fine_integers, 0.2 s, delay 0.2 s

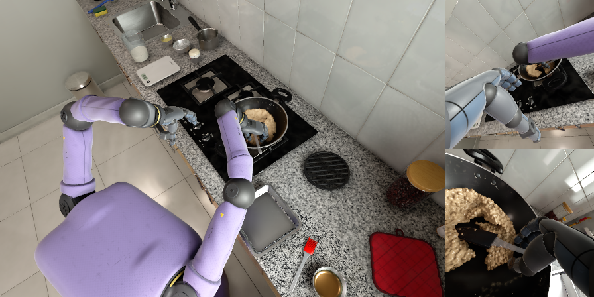R 681 -125 93, -4 -4 -100, 53 -85 1, 30, tips 17 17 105, 26 63 107, 7 63 107. L 477 23 279, 0 0 -100, -100 0 0, 83, tips 17 11 104, 26 -92 107, 7 -92 107. Camera 201 -420 891, 39 39 -83, 57 -81 -12
68141,-12455,9265,29952,8672,-754,3032,1672,1748,10521,2632,6339,10663,718,6339,10663,47674,2272,27902,22207,-22204,-31,8260,1678,1080,10424,2632,-9179,10655,718,-9179,10655

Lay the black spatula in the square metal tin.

68138,-12440,9272,29950,8672,-759,1882,1672,2248,10521,2632,5649,10664,718,5649,10664,47668,2269,27902,22211,-22208,-20,8260,1678,1080,10424,2632,-9179,10655,718,-9179,10656
